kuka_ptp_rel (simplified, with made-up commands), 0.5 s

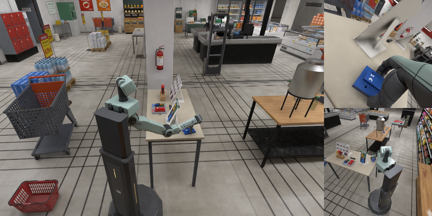R joints 37 47 55 37 -96 -78, 680 -303 881, 0 0 -100, 69 72 0, 72, tips 20 9 149, 30 99 150, 8 100 150, -13 49 71. Torso joints 609. Base. Camera -858 -772 2133, 76 39 -52, 46 -89 0

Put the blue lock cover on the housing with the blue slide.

PTP_REL {A1 0.00, A2 0.38, A3 1.87, A4 0.17, A5 -1.80, A6 1.37}
GRIP(57.0)
SET_ring({ring_x 0.0, ring_y 2.7, ring_z -2.2})
